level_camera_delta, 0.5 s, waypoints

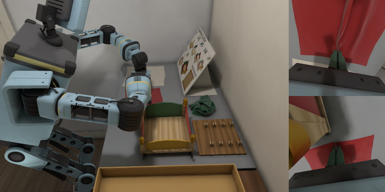R -68 753 910, 0 100 -1, -100 0 2, 2. L -67 753 1130, -1 100 0, -100 -1 2, 3. Base. Camera 1527, -4 58 81, 100 7 0

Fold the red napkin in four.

R515457500500501500498 L514458501499501500503 B501500500
